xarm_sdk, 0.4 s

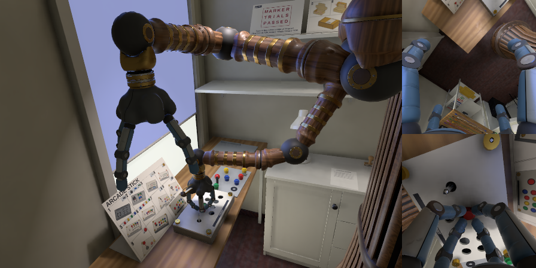R 657 67 925, 0 0 -100, 50 -87 0, 24, tips 0 -22 177, 21 0 179, 0 21 178, -20 1 178. L 526 488 1449, 0 0 -100, 0 -100 0, 195, tips 0 110 179, 110 0 179, 0 -110 179, -110 0 179. Base. Camera 173 873 1722, 45 -80 -39, -88 -46 -7
right.set_servo_cartesian([657.1, 67.0, 925.0, 179.8, -0.1, 30.0])
right.set_gripper_position(103)
right.move_thumb(0.0, -21.9, 177.3)
right.move_index(21.4, -0.4, 178.9)
right.move_middle(0.0, 21.5, 177.8)
right.move_ring(-20.0, 0.6, 177.7)
left.set_servo_cartesian([526.3, 488.1, 1449.0, 180.0, 0.1, 0.0])
left.set_gripper_position(850)
left.move_thumb(0.0, 109.8, 178.8)
left.move_index(109.9, 0.0, 178.8)
left.move_middle(0.0, -109.9, 178.8)
left.move_ring(-109.9, 0.0, 178.8)
base.move(0.0, 0.0, 0.0)

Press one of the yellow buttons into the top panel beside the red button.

right.set_servo_cartesian([656.0, 66.3, 923.3, 179.9, -0.1, 30.0])
right.set_gripper_position(149)
right.move_thumb(0.0, -26.9, 178.3)
right.move_index(28.3, -0.4, 179.2)
right.move_middle(0.0, 26.4, 178.9)
right.move_ring(-28.2, 0.0, 178.5)
left.set_servo_cartesian([526.0, 487.8, 1449.2, 180.1, 0.1, 0.0])
